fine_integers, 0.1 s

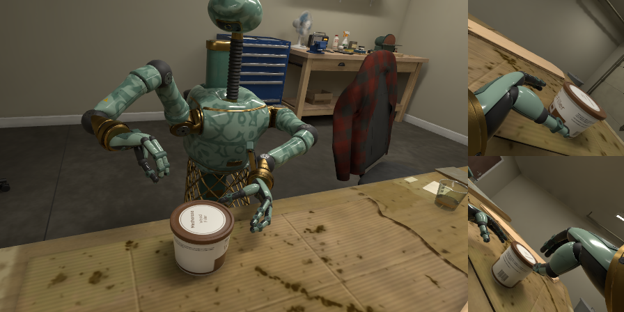R 472 -324 138, 61 35 -71, 61 35 71, 24, tips 13 21 105, 18 58 105, 3 58 105. L 538 -175 65, 31 -94 -17, -95 -31 0, 81, tips 13 10 103, 18 -89 104, 3 -89 105. Camera 975 -398 433, -81 38 -44, 38 92 9
47221,-32414,13788,12954,22448,9315,2414,1271,2098,10460,1770,5768,10529,347,5777,10545,53826,-17518,6488,15846,-11517,13342,8060,1271,1031,10332,1781,-8900,10427,347,-8948,10526

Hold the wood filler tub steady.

47600,-32220,13391,12811,22183,9684,2399,1285,2118,10499,1767,5769,10577,350,5803,10574,54170,-18300,6361,15852,-11524,13337,8060,1269,1029,10332,1783,-8899,10427,347,-8948,10526
